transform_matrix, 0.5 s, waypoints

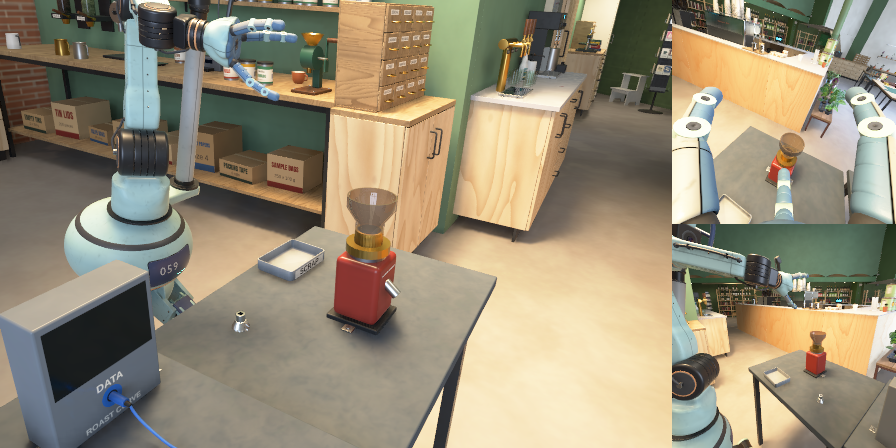R 393 0 526, 91 39 -14, 33 -89 -30, 142, tips 0 -82 147, 71 41 147, -71 41 147. Base. Camera 1003 -848 626, -44 80 -40, 86 50 5
matrix: 0.244 0.332 0.911 0.393 -0.226 -0.894 0.386 0.000 0.943 -0.300 -0.143 0.526; gripper: 0.142; thumb: 0.000 -0.082 0.147; index: 0.071 0.041 0.147; middle: -0.071 0.041 0.147
base: 0.000 0.000 0.000

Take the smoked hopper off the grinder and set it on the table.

matrix: 0.426 0.348 0.835 0.391 -0.219 -0.856 0.469 0.037 0.878 -0.382 -0.289 0.490; gripper: 0.124; thumb: 0.000 -0.074 0.146; index: 0.063 0.036 0.146; middle: -0.063 0.036 0.146
